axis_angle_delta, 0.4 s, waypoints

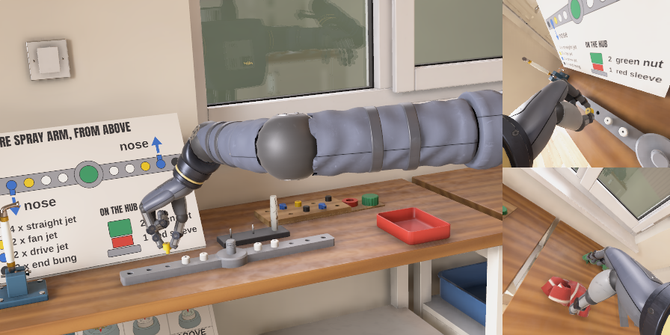R 559 -155 1052, 0 0 -100, 100 0 0, 96, tips 15 -12 123, 21 106 124, 4 106 125, -13 107 122, -28 104 102. L 456 722 866, 0 0 -100, -36 -93 0, 3, tips 15 -34 124, 16 -59 126, 6 -45 63, -10 -42 56, -22 -41 51. Base. Camera -806 761 1314, 96 -16 -24, -18 -98 -6

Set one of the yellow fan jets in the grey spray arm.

right position: 0.0 0.0 0.0
left position: 0.2 0.2 -2.1; rotation: -0.58 0.81 -0.01 0.5; gripper: 0.0; thumb: 0.1 -1.1 -0.3; index: 0.1 1.2 -0.4; middle: 0.0 0.1 0.0; ring: 0.0 0.1 0.0; little: 0.0 0.0 0.0
base: 0.0 0.0 0.0
